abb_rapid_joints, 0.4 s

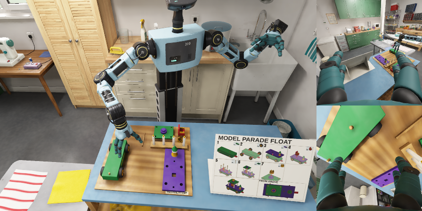R joints 15 64 -13 96 68 -83 -102, 478 -429 134, 20 8 -98, -40 92 0, 112, tips 19 -66 131, 19 66 131, -19 66 131, -19 -66 131. L joints 11 45 47 117 -66 89 -120, 402 337 501, 60 -79 -17, -80 -59 -7, 112, tips 19 66 131, 19 -66 131, -19 -66 131, -19 66 131. Torso joints 840. Base. Camera 1114 -427 945, -72 19 -66, 29 95 -4
T_ROB_R: MoveAbsJ [15.1,63.8,-13.4,95.7,67.5,-83.2,-102.5], vmax, fine, tool0;
T_ROB_R: g_MoveTo 111.7;
T_ROB_R: Set_thumb [18.8,-66.1,131.3];
T_ROB_R: Set_index [18.6,65.8,130.8];
T_ROB_R: Set_middle [-18.6,66.0,130.9];
T_ROB_R: Set_ring [-18.6,-66.3,130.9];
T_ROB_L: MoveAbsJ [11.4,45.3,47.1,117.1,-66.3,89.4,-119.7], vmax, fine, tool0;
T_ROB_L: g_MoveTo 111.7;
T_ROB_L: Set_thumb [18.6,66.1,131.0];
T_ROB_L: Set_index [18.6,-66.1,131.0];
T_ROB_L: Set_middle [-18.6,-66.1,131.0];
T_ROB_L: Set_ring [-18.6,66.1,131.0];
Set_torso [839.6];
Set_base [0.0,0.0,0.0];

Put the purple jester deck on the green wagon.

T_ROB_R: MoveAbsJ [36.9,43.0,-29.1,88.6,50.0,-98.4,-70.1], vmax, fine, tool0;
T_ROB_R: Set_thumb [18.7,-66.2,131.4];
T_ROB_R: Set_index [18.6,65.7,130.9];
T_ROB_R: Set_middle [-18.6,65.9,130.7];
T_ROB_R: Set_ring [-18.6,-66.0,130.8];
T_ROB_L: MoveAbsJ [11.3,45.2,47.2,117.1,-66.2,89.5,-119.7], vmax, fine, tool0;
Set_base [0.0,-0.1,0.0];
